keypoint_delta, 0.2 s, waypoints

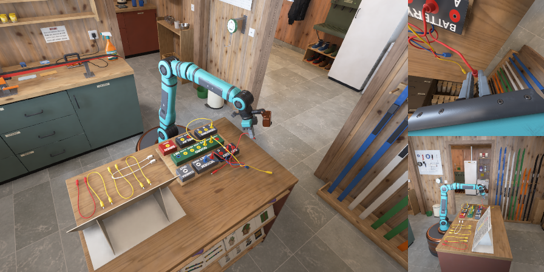R 307 808 908, 36 92 -15, 37 1 93, 12. Base. Camera 979, 3 67 74, 100 -4 0

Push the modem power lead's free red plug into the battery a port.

R495486493453518544431517525 B500500500
